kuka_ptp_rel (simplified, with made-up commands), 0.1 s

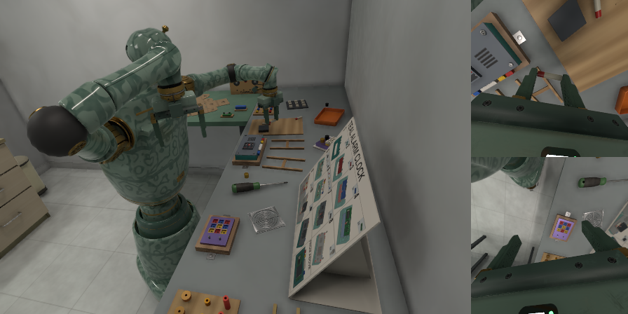R joints 147 49 -91 127 -90 120 -86, 346 -182 1081, -1 0 -100, 82 57 -1, 110. L joints 96 71 -76 114 130 -120 45, 470 360 896, 1 2 -100, 62 79 2, 43. Torso joints 205. Base. Camera 750 -757 1404, -34 79 -51, 94 33 -12

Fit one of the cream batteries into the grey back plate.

R: PTP_REL {A1 0.25, A2 -0.01, A3 0.13, A4 -0.07, A5 0.11, A6 0.21, A7 -0.08}
L: PTP_REL {A1 2.71, A2 -1.84, A3 -2.52, A4 2.44, A5 0.55, A6 1.02, A7 7.86}
L: GRIP(37.7)
SET_torso({t1 -1.2})
